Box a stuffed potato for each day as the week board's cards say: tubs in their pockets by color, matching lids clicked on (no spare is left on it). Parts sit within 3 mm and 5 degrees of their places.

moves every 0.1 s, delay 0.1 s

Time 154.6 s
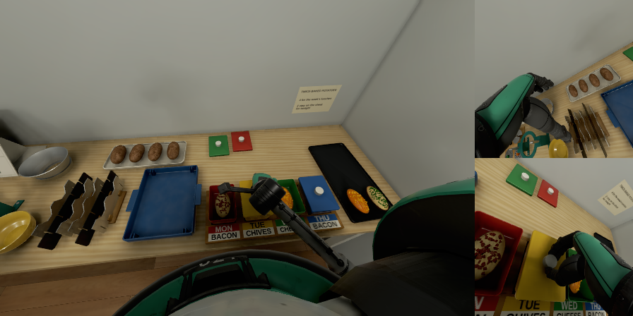C551 R522628312501600497517503598021t515532624i524569625m506566625r490543556l478542551e582600236 L384528316501600500521500402096t515512623i521394624m504394625r487393622l472396602e378535230 E488550

R500505500
R500505500
R500504500
R500505500
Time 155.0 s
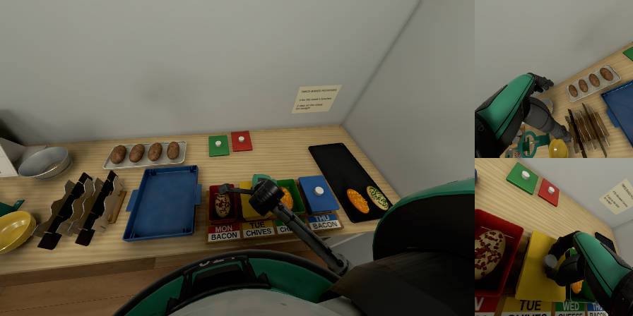C551 R522629312501600497517503598021t515532624i524570625m507567625r490543556l478542551e582600236 L384528316501600500521500402096t515512623i521394624m504394625r487393622l472396602e378535230 E488550

hold
hold
R500501499t503517494i498490497
R500497499
R500493500
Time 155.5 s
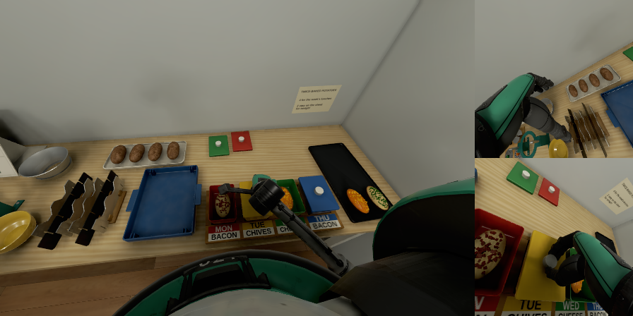C551 R522629312501600496517503598021t516532624i524569625m506566625r490543556l478542551e582600236 L384528316501600500521500402096t515512623i521394624m504394625r487393622l472396602e378535230 E488550

R500490500
hold
hold
Rt500517495
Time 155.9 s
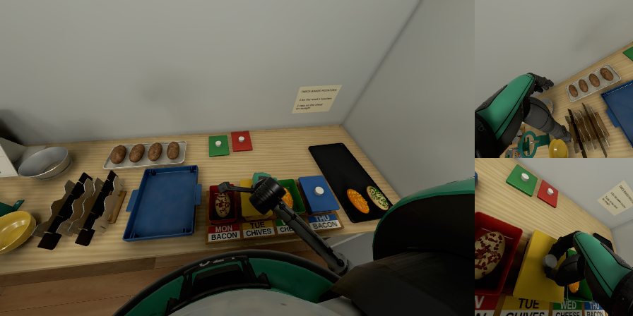C551 R522626312501600497517503598021t517532624i524570625m506566625r490543556l478542551e582600236 L384528316501600500521500402096t515512623i521394624m504394625r487393622l472396602e378535230 E488550

hold
hold
R501500499501497500500
R501502499502494500500
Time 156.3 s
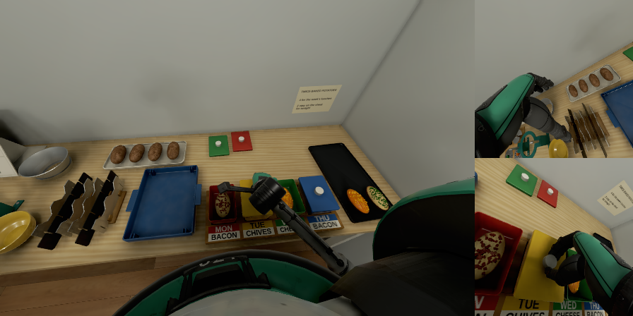C551 R522626312501600497515502599021t516531624i523569625m506566625r490543556l478542551e582600236 L384528316501600500521500402096t515512623i521394624m504394625r487393622l472396602e378535229 E488550

R501503499
R501503499
R501504500
R500505500
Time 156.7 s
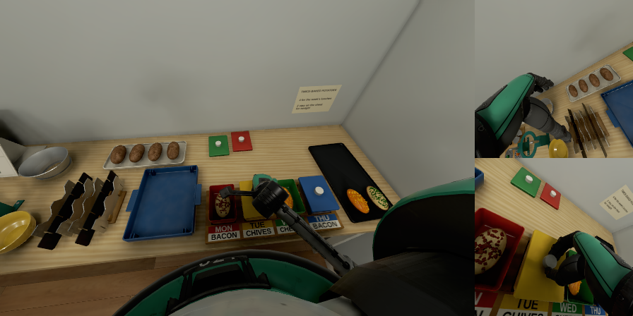C551 R523628312502600499512501599021t516531624i523569625m506566625r490543556l478542551e584599235 L384528316501600500521500402096t515512623i521394624m504394625r487393622l472396602e378535230 E488550

R500505500
R500504500
hold
hold
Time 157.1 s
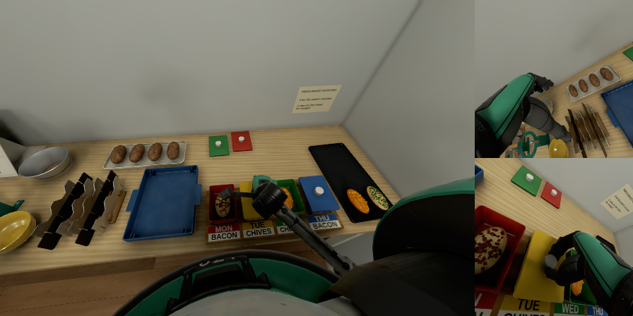C551 R523630312502600499512501599021t516531624i523569625m506566624r490543556l478542551e585599235 L384528316501600500521500402096t515512623i521394624m504394625r487393622l472396602e378535230 E488550

R500505500e504499501
R500509500
R500513499t500518494i499491498
R501517499t501519493m499492497
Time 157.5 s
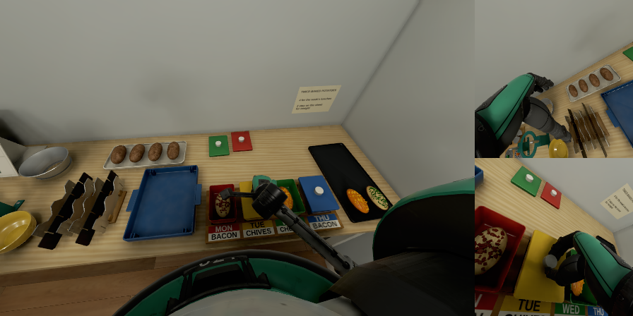C551 R523630312501600500512500599021t516531624i523569625m506566624r490543556l478542551e585598236 L384528316501600500521500402096t515512623i521394624m504394625r487393622l472396602e378535230 E488550

hold
hold
R501512500
R501507500
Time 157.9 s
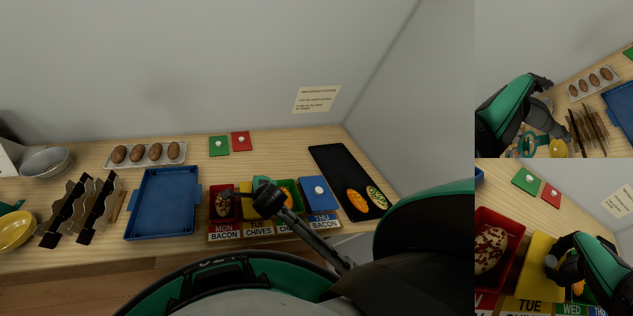C551 R523630313500600500512500599021t515531623i523569625m505566624r490543556l478542551e586598236 L384528316501600500521500402096t515512623i521394624m504394625r487393622l472396602e378535230 E488550

R501503500
R501500499
hold
R501500500
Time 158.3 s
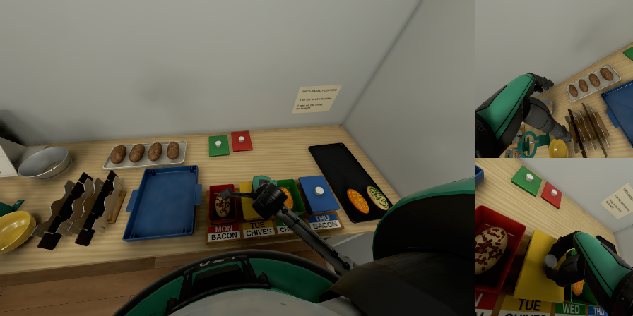C551 R523630312501600499512501599021t516532623i524569625m505566624r490543556l478542551e585598235 L384528316501600500521500402096t515512623i521394624m504394625r487393622l472396602e378535229 E488550

hold
hold
R501499500
R500498500
R500498500500502500500
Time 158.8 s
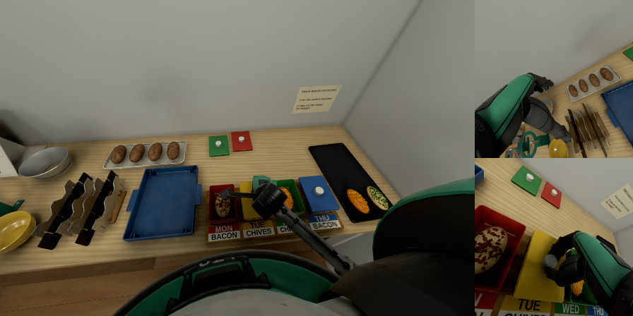C551 R523630312502600499512501599021t516532623i524569625m505566624r490543556l478542551e585598235 L384528316501600500521500402096t515512623i521394624m504394625r487393622l472396602e378535230 E488550

R499498499500504501500
hold
hold
R500500500
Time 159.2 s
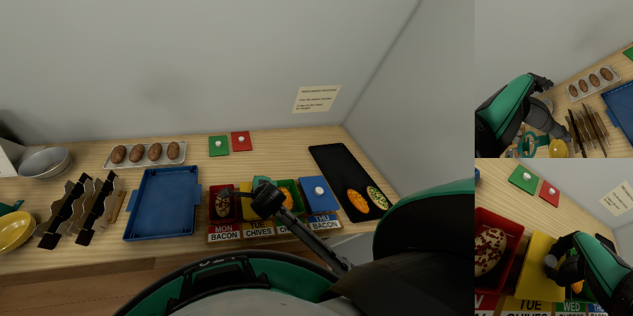C551 R522630311501600499515501599021t515532623i524569625m505566624r490543556l478542551e584599234 L384528316501600500521500402096t515512623i521394624m504394625r487393622l472396602e378535230 E488550

R500502500
hold
hold
hold
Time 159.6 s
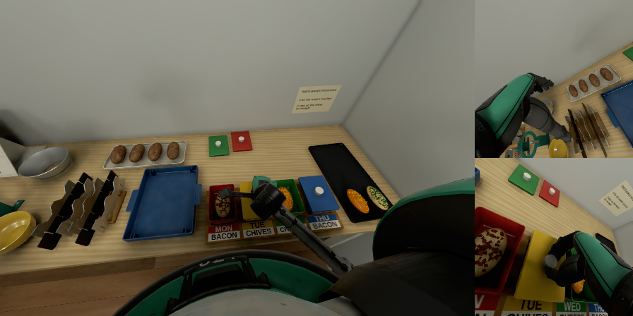C551 R522630311501600499515501599021t515532623i524569625m505566624r490543556l478542551e584599234 L384528316501600500521500402096t515512623i521394624m504394625r487393622l472396602e378535230 E488550

Rt501514496i499493499m501494498
Rt500505499i500498500m500498500
Rt500499500i500501500m500501500
Rt500499500i500502500
Rt500499500i500502500m500502500
Rt500498500i500503500m500502500
Rt500492500i500507500m500506500r500499501l500499501
Rt500486500i500511500m500509500r501497503
Rt500485500i500512500r500498506l501498505
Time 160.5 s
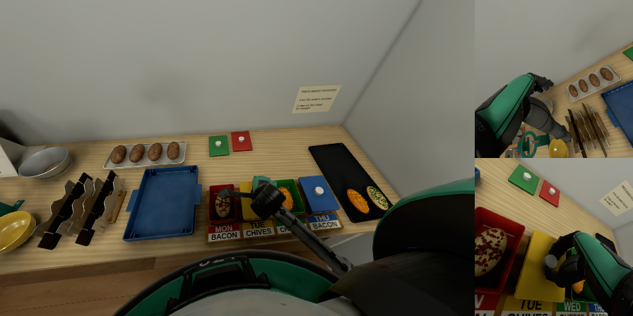C551 R522630311501600499515501599029t515527624i524572625m505569625r490542556l478542551e584599234 L384528316501600500521500402096t515512623i521394624m504394625r487393622l472396602e378535230 E488550

Rt500492500i500510500m501504500l501499503
R500499500t500499500i500507500r500500503l500499503
R501492500i500504501m501501501r500500502l500499504
R500482501i500499501r500500502
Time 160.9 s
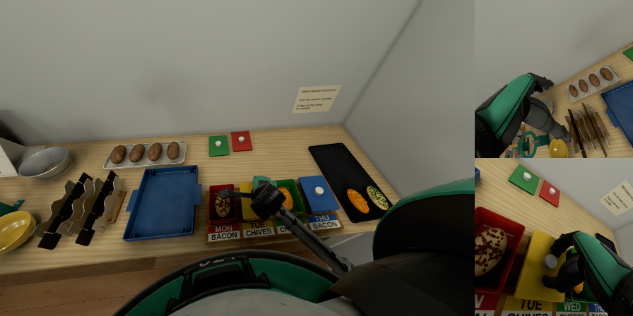C551 R522630311501600499515501599051t515515624i524586625m506577625r490540562l478540555e584599234 L384528316501600500521500402096t515512623i521394624m504394625r487393622l472396602e378535230 E488550

R500472506i500494500r500500502l501500503
R500468513500499499500i500492500r500500502
R499478530500498499500i500493500r500500502e487506532
R498490547500497500500r500500502l500500501e486504539
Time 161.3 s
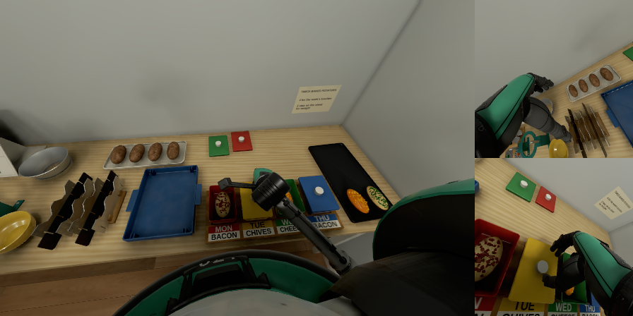C551 R522618316501600499514501599047t515516624i524580625m507577626r490540564l479539559e579601243 L384528316501600500521500402096t515512623i521394624m504394625r487393622l472396602e378535230 E488550

R499497555500497500500
R499499556500497500500
R498499556501497500500
R499499556501497500500
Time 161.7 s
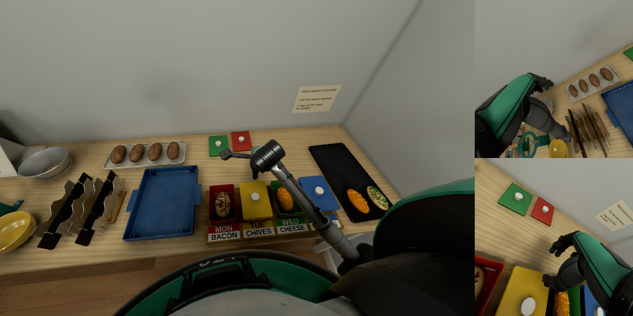C551 R522617335501600498511502599046t515516624i524577626m507577626r490540566l478539560e574601255 L384528316501600500521500402096t515512623i521394624m504394625r487393622l472396602e378535229 E488550

R499499555501497500500
R499499556501497500500
R499499556501497500500
R499500556502497501500
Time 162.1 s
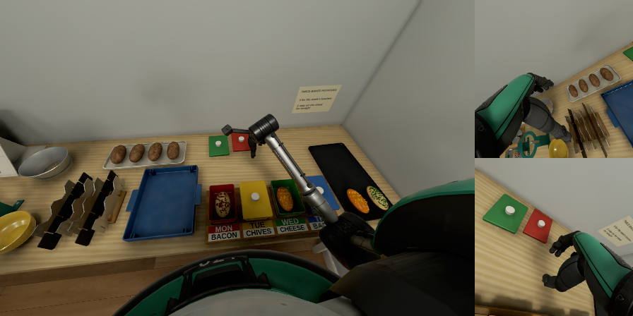C551 R521616359502600498506502600046t515516624i524577626m507577626r490540566l478539560e568597272 L384528316501600500521500402096t515512623i521394624m504394625r487393622l472396602e378535230 E488550

R499500556502497501500
R499500555501497500500e490475537
R499500551501497500500e496470537
R500501544502498500500e495472531
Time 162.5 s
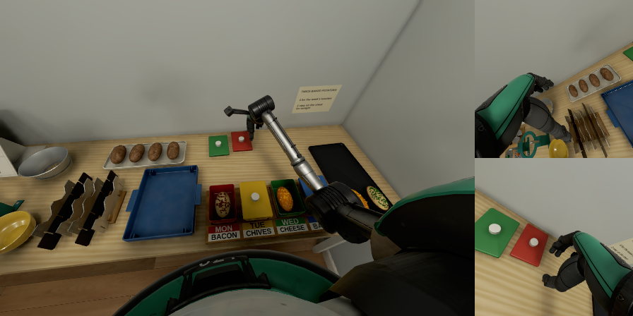C551 R520616383501600498501502600046t515516624i524577626m507577626r490540566l478539560e562588288 L384528316501600500521500402096t515512623i521394624m504394625r487393622l472396602e378535230 E488550

R501505532502499500500e493480520
R500508520501499500500e496487512
R500507509
hold
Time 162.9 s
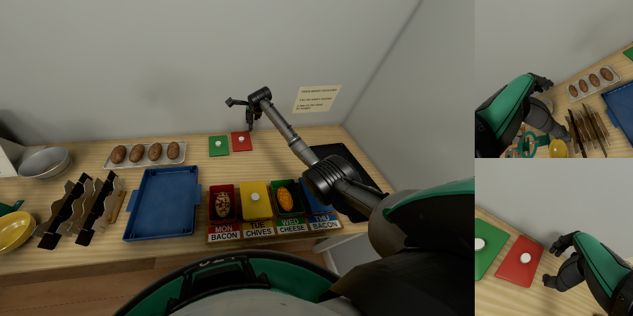C551 R520618398502600499498501600046t515516624i524577626m507577626r490540566l478539560e559578299 L384528316501600500521500402096t515512623i521394624m504394625r487393622l472396602e378535229 E488550

hold
hold
B500501501
B501508505
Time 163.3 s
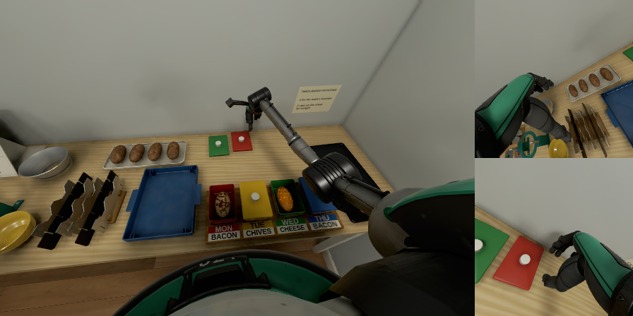C551 R520619398501600499498501600046t515516624i524577626m507577626r490540566l478539560e559578299 L384528316501600500521500402096t515512623i521394624m504394625r487393622l472396602e378535230 E488550

B502520513
B502533521
B502540526
B502540526
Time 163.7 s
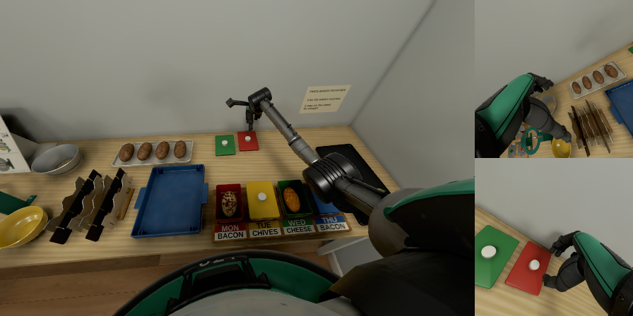C551 R519619398501600499498501600046t515516624i524577626m507577626r490540566l478539560e554578298 L384527316500600500521500402096t515512623i521394624m504394625r487393622l472396602e374535227 E488550

B502533522
B501521514
hold
hold
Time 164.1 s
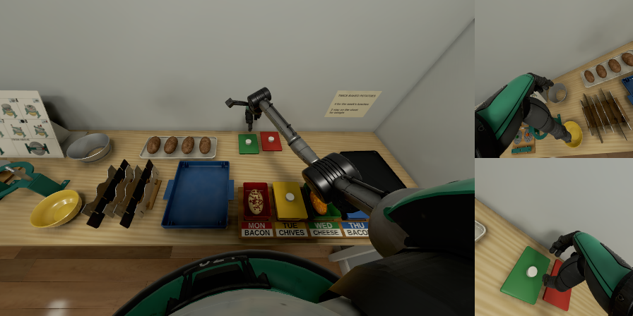C551 R521618398502600500498500600046t515516624i524577626m507577626r490540566l478539560e562578299 L384529316502600500521500402096t515512623i521394624m504394625r487393622l472396602e381535230 E488550

hold
hold
hold
hold
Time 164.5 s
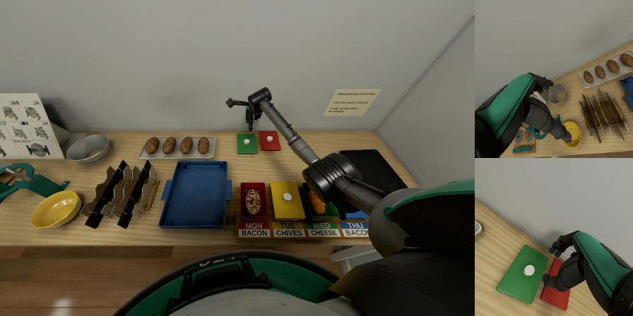C551 R519619398501600499498501600046t515516624i524577626m507577626r490540566l478539560e558578298 L384527316500600500521500402096t515512623i521394624m504394625r487393622l472396602e376535229 E488550

hold
hold
hold
hold
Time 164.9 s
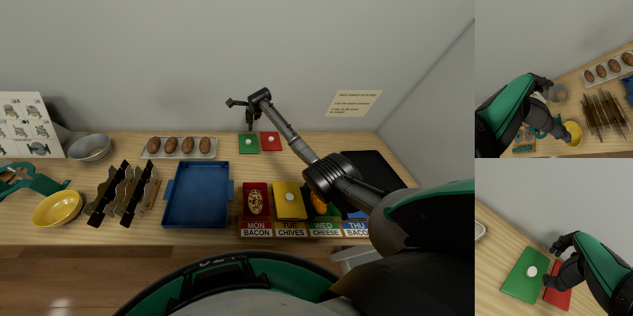C551 R520619398502600500498501600046t515516624i524577626m507577626r490540566l478539560e560578299 L384528316501600500521500402096t515512623i521394624m504394625r487393622l472396602e378535230 E488550

R500507500500498500500
R499514500500496500500
R499517499500493500500
R501518500500489500500
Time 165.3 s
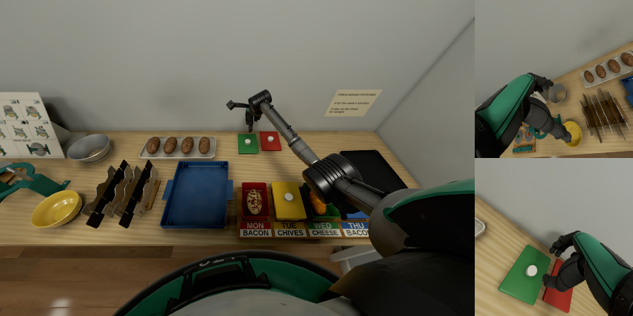C551 R520622398501600499495501600046t515516624i524577626m507577626r490540566l478539560e560578298 L384528316501600500521500402096t515512623i521394624m504394625r487393622l472396602e378535230 E488550

R502518500500486500500
R502517500500484500500
R502516500500483501500
R501515500500483501500
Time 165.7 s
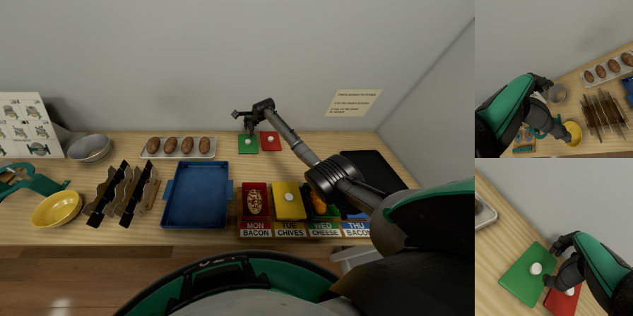C551 R520630398502600499472501596046t515516624i524577626m507577626r490540566l478539560e561578298 L384528316501600500521500402096t515512623i521394624m504394625r487393622l472396602e378535230 E488550

R501513500500485500500
R501511501500487500500
R501508501500490500500
R500505500500493500500
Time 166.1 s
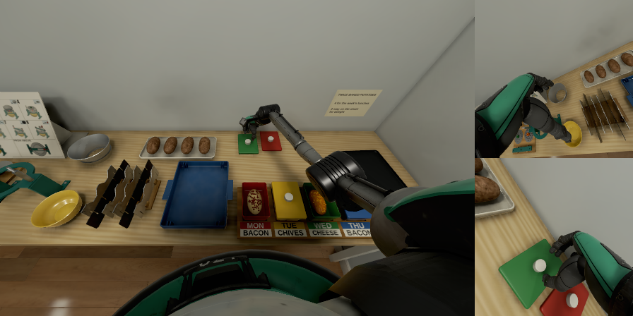C551 R521636398501600499454501589046t515516624i524577626m507577626r490540566l478539560e561577300 L384528316501600500521500402096t515512623i521394624m504394625r487393622l472396602e378535230 E488550

R500502499
hold
R501500500
hold
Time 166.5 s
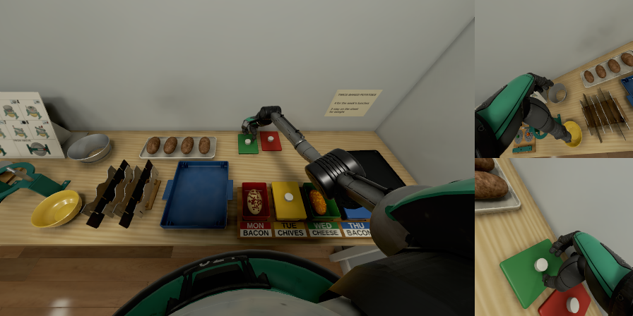C551 R520637398501600499448501586046t515516624i524577626m507577626r490540566l478539560e561576300 L384528316501600500521500402096t515512623i521394624m504394625r487393622l472396602e378535230 E488550

hold
R498505499500499501500
R497510498
R497513498
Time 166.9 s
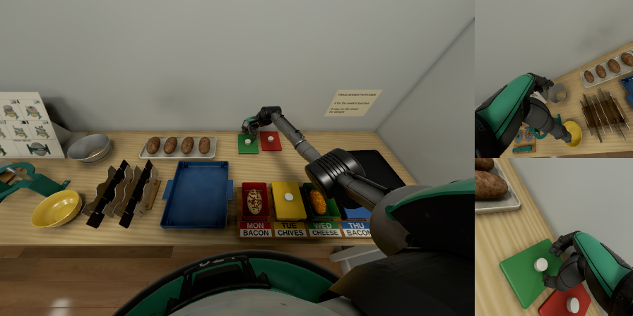C551 R520638398501600499448501585046t515516624i524577626m507577626r490540566l478539560e561576300 L384528316501600500521500402096t515512623i521394624m504394625r487393622l472396602e378535230 E488550

R498513499
R499511500
R500508500
hold
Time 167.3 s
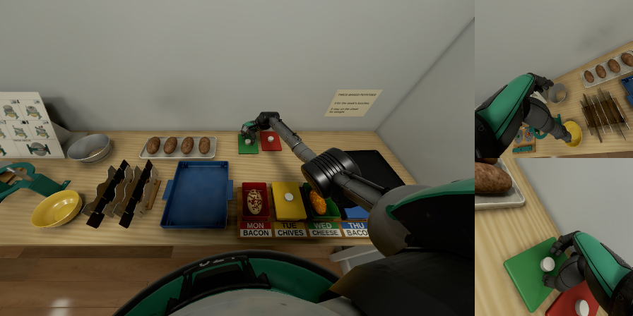C551 R519644398501600499448501585046t515516624i524577626m507577626r490540566l478539560e558575301 L384528316501600500521500402096t515512623i521394624m504394625r487393622l472396602e378535230 E488550

hold
hold
Rt500504501i500495500m500495500
hold
Rt500504500i500495500m500494500
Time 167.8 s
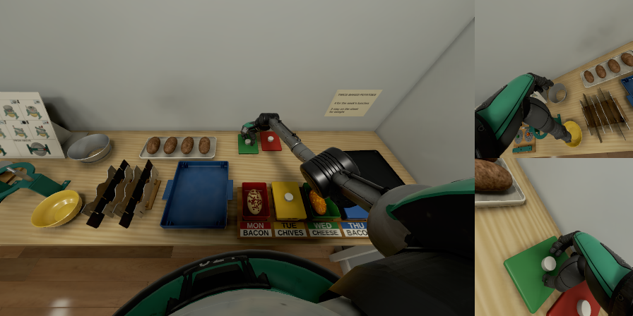C551 R519644398501600499448501585044t515517624i524576626m507577626r490540566l478539560e558575301 L384528316501600500521500402096t515512623i521394624m504394625r487393622l472396602e378535230 E488550

Rt500505500i500494500m500495500
Rt500506500m500495500
Ri500494500m500495500
R500501500t500505500i500494500m500494500
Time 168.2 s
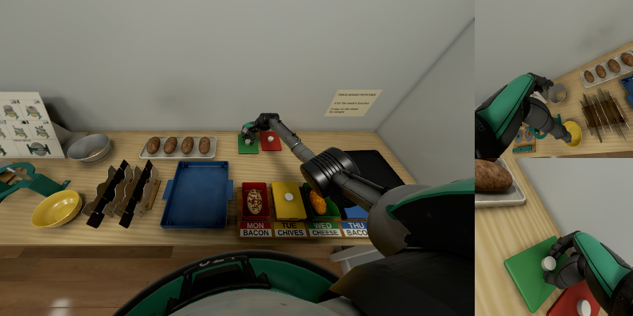C551 R519644398501600499448501585030t515523625i524568626m507568626r490540566l478539560e558575301 L384528316501600500521500402096t515512623i521394624m504394625r487393622l472396602e378535230 E488550

Rt500506500i500497500m500494500
Rt500507500i500500499m500494500
Rt500502499m500494499
Rt500506498i499496499m500498499
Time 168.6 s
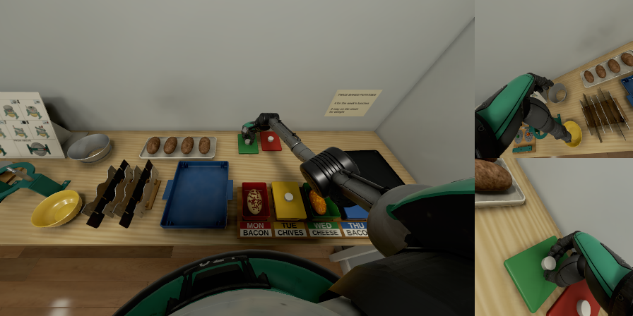C551 R519644398501600499448501585024t515526625i524566625m507562626r490540566l478539560e558575301 L384528316501600500521500402096t515512623i521394624m504394625r487393622l472396602e378535230 E488550

Rt501514496i499491498m499495497r500500498l501500498
Rt502522494i499488498m499492496r500500497l501500497
Rt502524493i499488497m499490496
Rr500500497l501500497
Ri498488496r500500497
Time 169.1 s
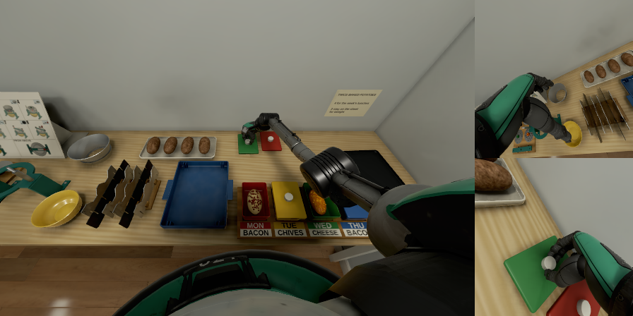C551 R519644398501600499448501585020t515527625i525564626m506561625r490540563l479539557e558575301 L384528316501600500521500402096t515512623i521394624m504394625r487393622l472396602e378535230 E488550

R500499500l500500498
R500495500r500500497l500500498
R500487500t502520494i498490497m500493497l500500498
R500478499t502517496i498491498m500495498r500501497l500501498
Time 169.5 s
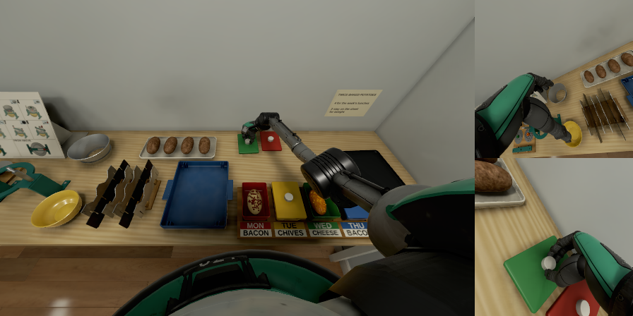C551 R520642397501600499448501585020t515527625i525564625m506560625r490540559l479539554e559576300 L384528316501600500521500402096t515512623i521394624m504394625r487393622l472396602e378535229 E488550

R503470495l500501498
R507463489i498491497
R514463480t502517495i498489497m500494497r500501499l500501499
R521469470t502519494i498488496m500492497l500501499
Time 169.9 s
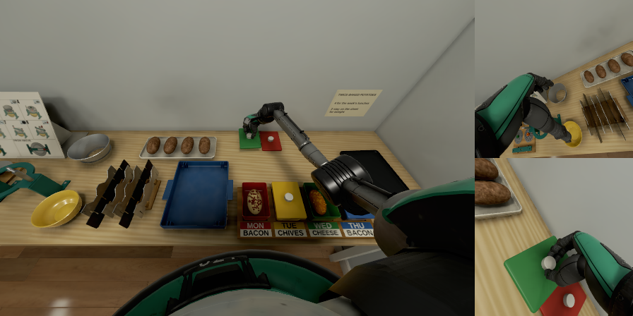C551 R523628393501600500448501585020t515528625i524565626m506561625r490541557l479540552e569580296 L384528316501600500521500402096t515512623i521394624m504394625r487393622l472396602e378535230 E488550

R527478462t502521493i498487496m500492496
R530487458t503522493m500491496r499501499l500501499
R531494456
R531498456r499501499
